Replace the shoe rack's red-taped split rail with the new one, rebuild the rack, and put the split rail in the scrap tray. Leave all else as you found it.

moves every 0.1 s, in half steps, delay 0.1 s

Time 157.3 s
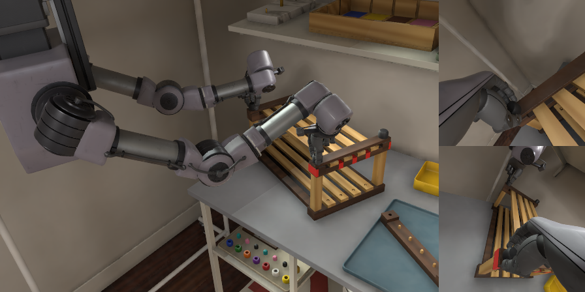C533 R552673496500600500504500600026t515527625i522566626m505569625r488543556l472540551e479643453 L512673587500600499532499405026t515474624i522433625m505432625r488457556l472460551e444636535

R499502504500612500500t500498499i500504499m500502500r500499505l501498506 L496500497500612500500t500503500i500498500m500498500r500502507l500502506
R502500502500612500500t500500501i500500501m500499501r500499505l500499504 L498500502502612498500t500499500m500502500r500501506l500501505
R502500502500614498500t500501501i500499501m500497501r500499505l500500503 L498498502502614498500
R502500502498614498500m500497500r500499504l500500502 L498498500500614500500r500500503l500500502
R501500504498614500500i500499500 L498498500500614500500
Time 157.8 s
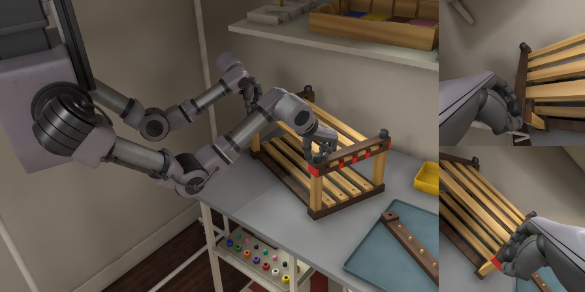C533 R552673497499600501586500550035t515522625i523572626m505573625r489541564l473538558e461655463 L511673587500600500438500422034t515478624i523429625m505428625r489460564l473463559e430655532

R503500505498614500500 L498500500500616500500r500500501
R502500502498612500500 L500500500498612500500
R503500503498610500500t500503499i500497499m500499500 L500498502498612500500t500499500i500502500m500502500
R504498503498602502500t500506499i499493499m500495500 L500496502498602500500t500495500i500505500m500505500
R502498500498586502500t500506500i499494500m500492500 L500498502496586499500t500492500
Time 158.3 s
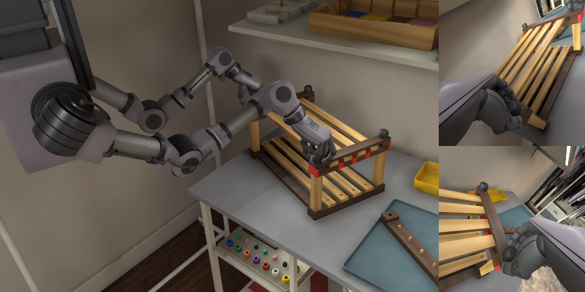C533 R553673497500600502587501451032t515523625i523571626m505571625r489540566l473538559e459647476 L511673587500600502401499514033t515478624i523430625m505429625r489460566l473462559e425655552

R500498498496552499500i500499500m500498500 L500498502496552501500t500496500i500505500m500505500
R498500498498520500500t500499500 L498498502498520502500t500501500i500505500m500505500
Rt502514496i500494498m500493497r500500499l500500499 Li500501500m500505500
Rt503528489i499485495m500486494r500500497l500500497 Lt501485496i499507498m500505498r500500499l500500499
R500500500500494500500t504534485i498482494m500483493 L498500500498494500500t503470490i499513495m500511494r500500497l500500497
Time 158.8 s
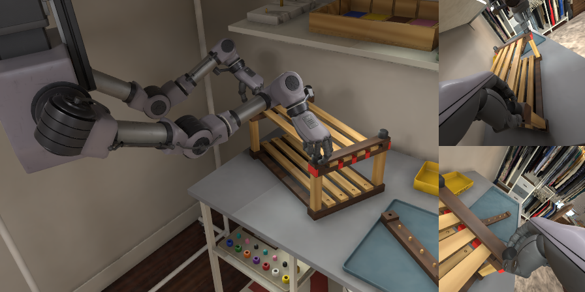C533 R553673497501600500560500420024t515528624i522567625m505567625r489540566l473538559e466637479 L510673587500600500415500553025t515475625i522435626m505436626r489460566l473462559e428648560

R500500502500464500500t503528489i499485496m500486495r500500497 L498500500500464500500t503468488i499516494m500514493
R500500502500430502500t503524491i499486496m500487495r500500497l500500498 L500500498500430502500t503477493i499512496m500511495r500500497
R498500500500406502500t503522493i499487497m500488496l500500498 L501500496500406500500t503479493r500500497l500500498
R498500500500392500500t502520493i499488496m500489496r500500497l500500498 L502500498500392500500l500500498
R498500498500388500500t502519494i499489497m500490497l500501498 L502500498500386500500i499511497m500510496r500500497l500500498
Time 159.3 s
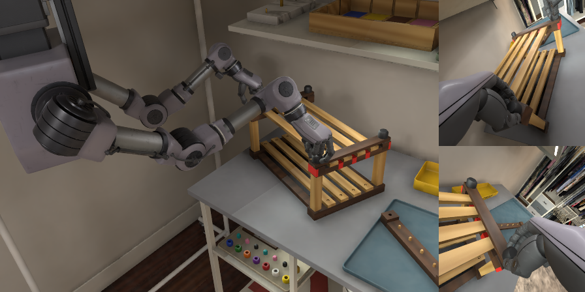C533 R553673497499600500588500453021t515530624i522565625m505566625r489540561l473538555e460646476 L510673587500600500401500512021t514471624i522435625m505436625r489460562l473462556e425655552

R498502500500388500500t501519494m500491497r500501497l500501498 L502500498500388500500t504480494m500509496l500499498
R498502498500384500500t501518494i499490497l500501498 L502500498502384500500t504481494i499510497r500499497l500499498
R498502498500388500500m500492497r500501498l500501498 L502500498502388502500r500499497l500499498
R498500498502386502500r500501498 L504500499502386502500t503482495m500508497l500499498
R498500498502384502500 L504500501502384500500r500499498
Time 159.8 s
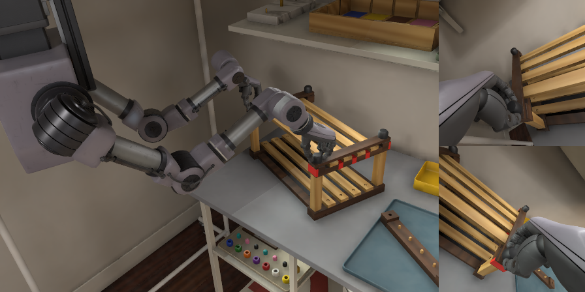C533 R552673497501600499586500552021t515529624i522565625m505566625r488541557l473539552e461655464 L511673587500600499439499421021t515472624i522435625m505436625r488459558l473461553e430655532

R500500498500386502500t501517495i499491497r500501499l500501499 L504500501502386500500l500499499
R500502498500388502500 L504500501502388502500
R500500498501398504500r500501500 L503500503500398502500
R501500496501412504500t501514496i499493498m500494498 L502500502500412500500t503485496i499507498m500506498r500499500
R500500498500446502500t500505499i500497500m500498500 L498500502502444500500t502494499i500503499m500502499r500499500
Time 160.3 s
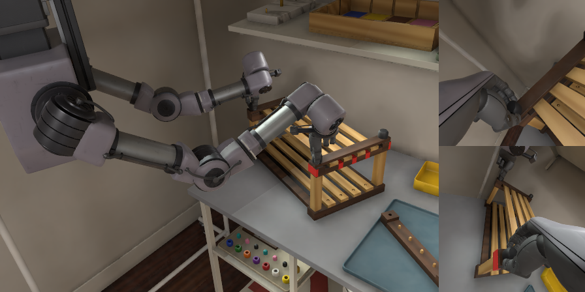C533 R552673497501600500501500600022t515529624i522565625m505566625r488543556l472540551e479642453 L511673587500600499534499406021t514472624i522435625m505436625r488458556l472460551e444636535

R500500498500474502500t500499500i500500501m500501500r500499500 L498500502500472502500t501500500i500499500m500500499r500501500
R498500500500492502500i500500499 L498500502500490502500t501501500m500500499r500501500
R498502498500502502500t499499500i500500499 L500500502500500500500i500499500m500499500
R498502500500530500500i500501500m500501500 L502502498500530500500t501500500i500499500
R500500500500560500500t500498500i500503500m500503500 L502502498500562500500t501502500i500497500m500497500
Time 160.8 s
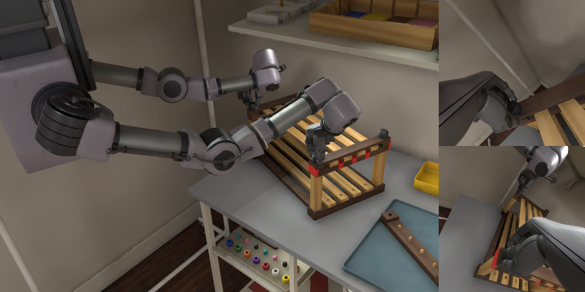C533 R552673496500600500476500597025t515527624i522566625m505567625r488542556l472540551e485634454 L511673588500600500557500418025t514474624i522434625m505434625r488458556l472460551e449625539

R498502502500586502500t500497500i500503500 L497502497500586500500t500504500i500496500m500496500
R499500504500602500500i500502500 L496500497500602500500m500496500
R497502504500610500500r500499504l500498503 L496500499502610500500m500498500r500500501l500501501
R499502504500614500500i500501500r500499505l501498505 L496500499502614500500r500501505l500501504
R502500502500614500500m500501500r500499505l501498506 L498498500500614500500t501500500r500502506l500501504
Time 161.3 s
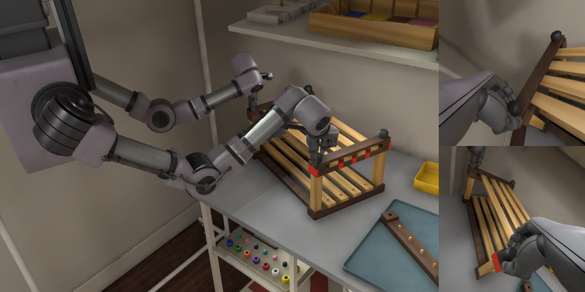C533 R552673497500600500551500586031t515524624i523570625m505570625r488542557l472540551e469652456 L511673587500600499483499402033t514478624i523429625m505429625r488458556l472460551e436648531

R502498502498612498500i500501500r500499506l500499505 L500498500500612498500r500502506l500501505
R502498502498616500500r500499505l500500504 L498500500500614498500t501499500r500501505l500501504
R501502504498614500500l500500502 L498500502500614500500r500500504l500501504
R503500503496612499500r500500502l500500501 L500498502500614500500
R503500503496614499500i500501500 L500498502498614500500
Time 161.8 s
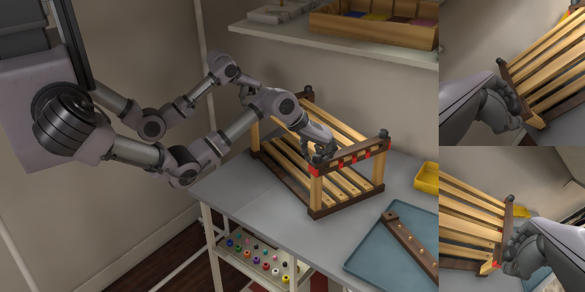C533 R552673497499600502600501498032t515523624i523571625m505571625r489540565l473538559e457653471 L510673587499600501406500465033t515477624i523429625m505429625r489460564l473462558e426657540

R504498503498604500500t500504500i500497500m500496500 L498500500498604500500t500496500i500504500m500503500r500500501
R504498501498596500500t500505500i499494500m500493500 L498498502498596500500t500495500i500505500m500506500
R502498498498568500500i499490500m500495500 L498498502496568501500t500495500i500505500m500509500
R500498498498534500500t500504500i500496500m500501500 L500500502496536501500t500496500i500505500m500499500
R498500500500512502500t500501500i500501500m500499500 L498500500498512502500t500496499i500502499m500500499
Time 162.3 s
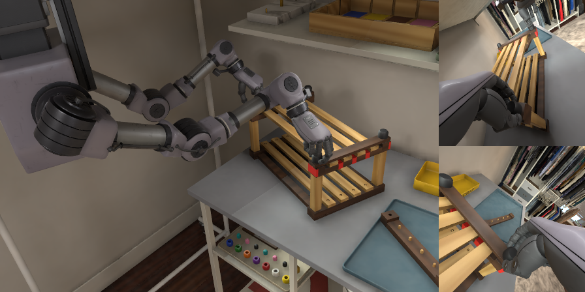C533 R553673497501600500562500421025t515526624i522565625m505567626r489540566l473538559e466638479 L510673587501600501414500550025t515474625i522433625m505434625r489460566l473463559e427649560

Rt501508498i500498499m500495499r500500499 Lt500489497i500504498m500503498r500500498l500500498
R500502500500476502500t501512496i500494498m500492497r500500497l500500497 L500500500500476500500t501484495i499507497m500508497r500500497
R498502500500438500500t501512496i499493498 L500500500500440500500t501489497i500506499m500506498l500500497
R496500499500408500500t501512496i499493498m500493497r500500497 L500500498500410500500m500506498r500500497
R496500499500394500500t501513497i499493498m500492498r500500497l500500498 L502500498500394500500t502489497i499507499m500507498r500500497l500500498
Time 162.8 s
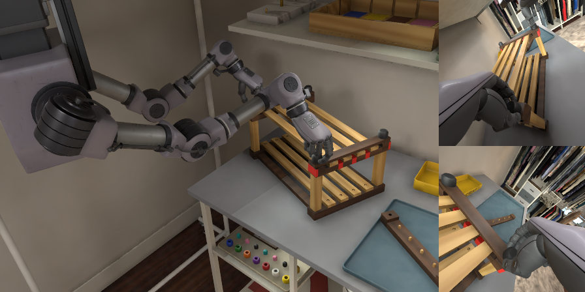C533 R553673497500600500573500432021t515529624i522565625m505566625r489540564l473538557e463641478 L510673587500600500407500537022t515471624i522434625m505433625r489460564l473462557e426652557

R498500498500390500500t500515496i499492498l500500498 L502500498500388500500t502486496m500508498l500500498
R498500498500386498500t500517496i499491498m500491497r500500497l500500498 L502500498500386500500t502484496i499508498r500500497l500500498
R498500498500386498500t500517495r500501497l500501498 L502500498502386502500t502483495m500508497l500500498
R498500498500388500500l500501498 L502500500502386502500r500499497l500499498
R498500498500386502500m500491496r500501497l500501498 L504500501502386502500l500499498
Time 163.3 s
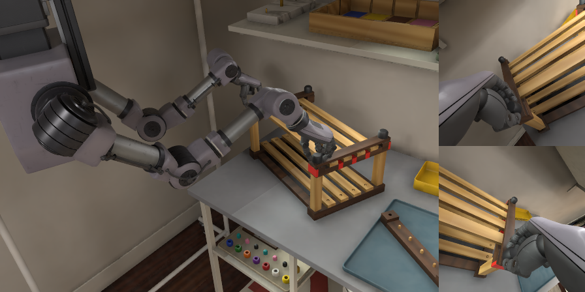C533 R552673497500600500597500525021t515529624i522564625m505565625r489540559l473538554e458654468 L511673587500600499419500442021t515471624i522435625m505434625r489460559l473463554e427657536

R500500498502384502500 L502500500502386502500
R500500498502384500500 L502500500502384502500r500499498l500499498
R500500498502386500500m500491497r500501499l500501499 L504500501500386500500
R500500498502396502500 L502500502500396500500
R503500496502406502500 L502500502500406502500
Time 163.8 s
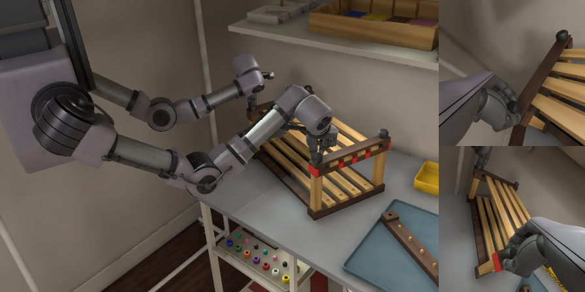C533 R552673497501600499527501596021t515529624i522563625m505565625r488542556l472539552e474648454 L511673587501600499510499400021t514471624i522435625m505434625r488458556l472461551e440643533

R502500498502430502500t501509498i500496499m500496499 L500500502500430502500t502492498i500504499m500504499r500499500
R500500498502464502500t499500500i500499500m500500499r500499500 L498500502500464502500t501500500i500500501m500501500r500500501
R500500500500486502500t499499500i500501500m500501500l500499501 L498500502500486502500t500501500i500499500m500499500
L498500500r500501500
R500500500500518500500t500499500i500501500m500501500 L500500500498518500500t500500499i500499500m500499500
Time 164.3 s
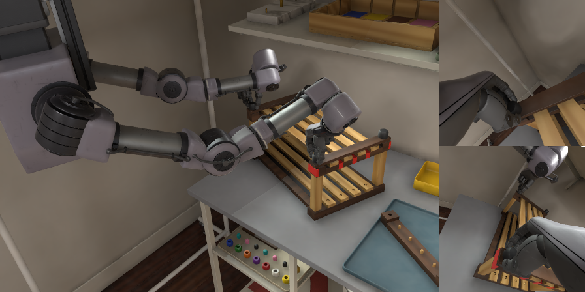C533 R552673496500600500475500597023t515527624i522565625m505566625r488541556l472540551e485633454 L511673588500600500558500418024t514473624i522434626m505433625r488458556l472461551e449625539

R500500500500550500500i500501500m500501500 L500500498498550500500t500501500i500499500m500499500
R498502502500578500500t500496500i500504500m500504500 L498502498500576500500t500503500i500496500m500496500
R498502502500596500500i500504500 L496502497502596500500t500503500m500497500
R498502502500608500500t500497500r500500501 L496500497502608500500m500499500
R500500502500612500500i500502500r500499505l500499503 L496500499502614500500r500501504l500501504
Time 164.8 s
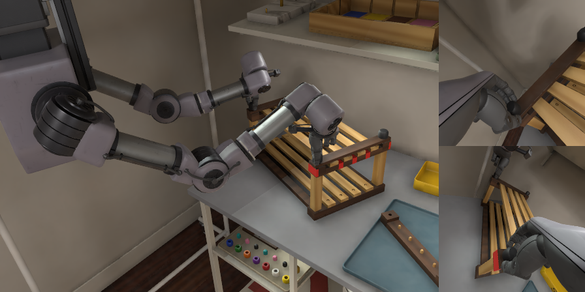C533 R552673496500600500525500597031t515524624i522569625m505570625r488541556l473539552e475647453 L512673587500600499511499401030t514475624i522431626m505429625r488459556l472461551e440642533

R501500504500612498500r500499505l500499505 L498498502500612500500t501501500i500499500r500501506l500501505
R501500504500612498500r500499506 L500498500500610498500r500500507l500500506
R499500504498614500500r500500505l500500504 L498498500500614498500m500499501r500500506l500501505
R502500502498610502500r500500504 L498498500500612500500
R505498505498612500500r500500503l500500502 L500498500500614500500
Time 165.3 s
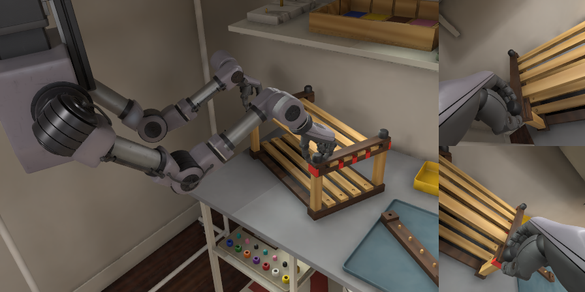C533 R552673497499600501596500527033t515523624i523571625m505571625r489540563l473538557e458655467 L511673587500600500420500440032t515477624i523429626m505430625r489459563l473462557e427657535

R504500503498610500500 L500498502498612500500r500500501l500500501
R502500502496608499500t500503500i500497500m500497500 L498500502498608500500t500499501i500503500m500504500
R504500503496600499500t500505500i499495500m500495500 L500498502498598500500t500495501i499506500m500506500
R502498500498582500500t500505500i499495500m500495500 L500498502498582500500t500492500m500506499
R501498496498546500500t500505500i499494500m500500499 L500498502496546501500t500494500i499506500m500506500
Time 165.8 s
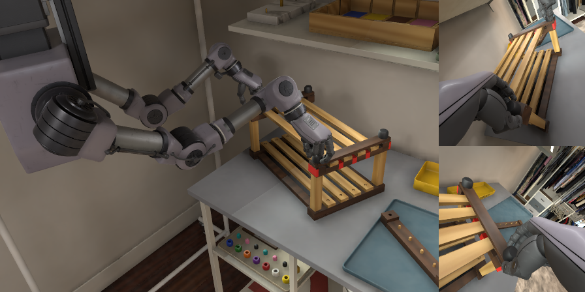C533 R553673497500600500575500434028t515525624i522568626m505569626r489540566l473538559e463642478 L510673587500600501406500534029t515476625i522432626m505432626r489460566l473462559e426653556

Rt500504500i500495500m500501500 L498498502498514502500t500497499i500502499m500502499
R500500500500502502500t500505499i500498499m500496499 L498500500t500491497i500505498m500505498r500500499l500500499
R500502500t501511497i500494498m500492498r500500497l500500498 Lt500485496i499507498m500507497r500500497l500500497
Rt501515495i499492497m500491497 Lt500486496
Rr500500497l500500497 Lr500500497
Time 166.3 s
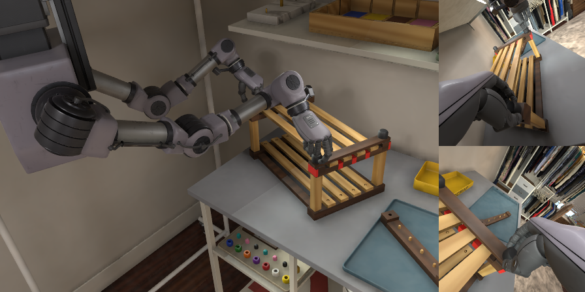C533 R553673497500600500560500420023t515528625i522565625m505567625r489540565l473538559e467636479 L510673587500600501415500553022t516472624i522435625m505435625r489460565l473462558e428649560

R498500500500498500500t501512497i500494498m500494498r500500497 Lr500500497l500500498
R498500502500474500500r500500497l500500498 L500500500500474500500t500486496l500500498
R498500502500440500500t501513496i499493498m500493498r500500497l500500498 L500500498500440500500m500508497r500500497l500500498
R498500500500412500500t501512497i500494499r500501497l500500498 L501500496500412500500t501486496l500500498
R498500500500396500500t500513496i499493498l500501498 L500500498500396500500t503484496i499507498m500509497r500499497l500499498
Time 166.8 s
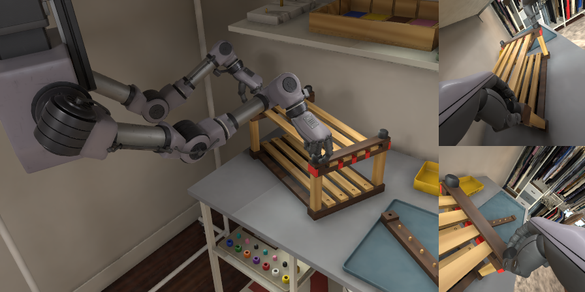C533 R553673497500600500575500434021t516529624i522564625m505566625r489540560l473538555e463642478 L510673587500600500406500535021t514472624i522436625m505434626r489460560l473462555e426652557

R496500497500386500500t500515496i499492498m500492497r500501497l500501498 L502500500500386500500t503482495i499508497m500510496l500499498
R496500497500388500500t500516495m500491497r500501498l500501498 L502500500500386500500r500499498l500499498
R498500498500386500500l500501498 L502500498502384500500t503482494r500499498
R498500498502388500500r500501499 L502500498502388502500l500499499
R498500498502386500500r500501499l500501499 L502500500502388502500r500499499
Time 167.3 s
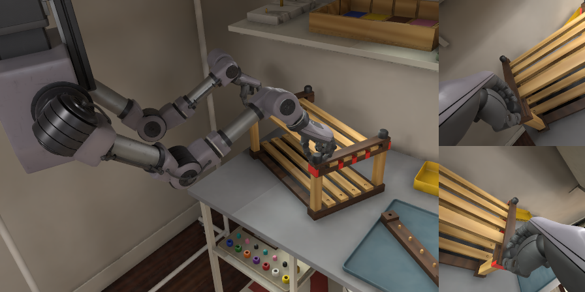C533 R552673497500600499596500527020t516530624i522564625m505566625r488542557l472539552e458654468 L511673587500600499421500439021t514471624i522436625m505435625r488458556l473461552e427657535

R500500498502384500500 L502500500502386502500
R500500498500384502500 L502500500502386502500
R500500498500388502500 L502500500500388502500
R500500498502394502500 L502498502500394500500
R503500497502404502500t500515495m500493497 L500498502500404500500t503484496m500509497l500499499
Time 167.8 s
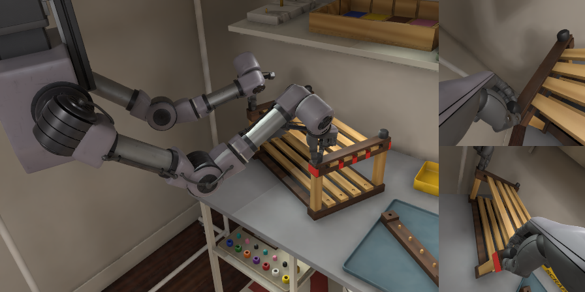C533 R552673497501600499525501597020t516529624i522563625m505566625r488543556l472540551e474648454 L511673587500600499511499401021t515471624i522436625m505435625r488457555l472461551e440642533

R500500498502436502500t500507498i500497499m500497499 L498498502500436500500t501493498i500503499m500504498
R500500500502470502500t499500500i500501500m500501500 L498498502500470500500t499500500i500499500m500499500l500501500
R500500500500490502500t499500500 L498500500500490500500t499500500l500501501
Rt499499500i500501500m500501500 L500500500t500501500i500499500m500499500
R500500500500524500500i500501500m500501500 L502500500500524500500
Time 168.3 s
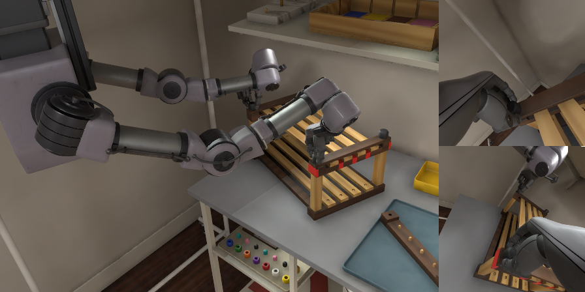C533 R552673496500600500475500597023t516528624i522565625m505567625r488543556l472540551e485634454 L511673587500600500558500418024t515473624i522434625m505433625r488457555l472461551e449625539

R500500500500556500500t500498500i500502500m500502500 L502502498500556500500t500501500i500498500m500498500
R496504501500580502500t500497500i500504500m500504500 L497504495500582502500t500503500i500497500m500496500
R500502502500600500500 L498502498500600500500t500504500
R500500502500610500500 L496500499500610500500t500503500
R497500503500614500500i500502500r500498504l500499504 L496500499500614500500t500501500i500498500r500502504l500501503
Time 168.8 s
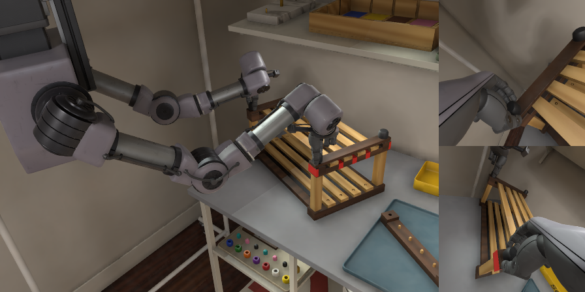C533 R552673497500600500529500596030t516524624i522569625m505571625r488543556l472540551e474648454 L512673587500600499507499400030t515476624i522432625m505429626r488457555l472461552e440643533

R501500504500616498500t499499500r500497506l501498505 L498498500502616498500r500503506l500501505
R502500502498612498500r500497507l501498506 L498498500502612498500r500503507
R502500502498612500500r500499506l500499504 L498500500500612498500m500501500r500501506l500501505
R501500504498614500500l500500503 L500500502500614500500r500500504
R503498505498612500500r500501503l500500502 L498500502500614500500r500499503
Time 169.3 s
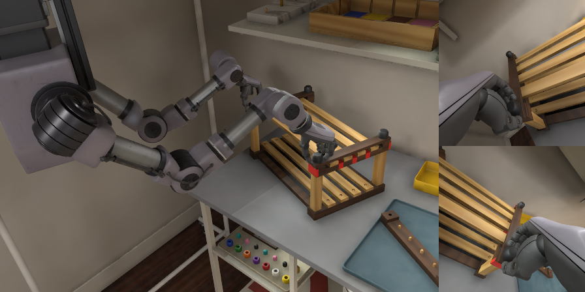C533 R552673497499600501597500523033t515523624i523571625m505571625r489539563l473538557e458654468 L511673587500600500418500443033t515477624i523430625m505429626r489461563l473462557e427657536

R503500503498614500500 L498498500498616500500
R504500501498608500500t500503500i500497500m500497500 L500498502498608500500t500497500i500502500m500504500
R502498500498598500500t500506500i499493500m500494500 L500498502498598502500t500495500i499505500m500506500
R502496498498574502500t500504500i500495500m500491500 L500498502496574501500t500495500i499509500
R500498498498540502500t500504500i499495500m500501500 L498500500496540501500t500495500i500504500m500506500
